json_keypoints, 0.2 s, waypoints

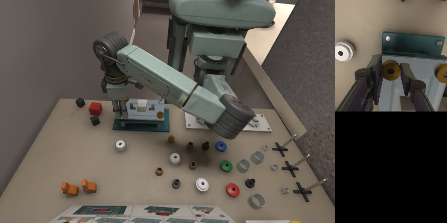R 428 -355 97, 0 1 -100, -100 -8 0, 26. Base. Camera 862 -238 571, -68 8 -73, 2 100 9
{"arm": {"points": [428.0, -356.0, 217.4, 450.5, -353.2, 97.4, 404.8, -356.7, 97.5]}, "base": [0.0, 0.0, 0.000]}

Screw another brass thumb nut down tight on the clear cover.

{"arm": {"points": [427.9, -355.8, 218.4, 455.7, -361.0, 98.5, 400.6, -350.6, 98.4]}, "base": [0.0, -0.1, 0.000]}
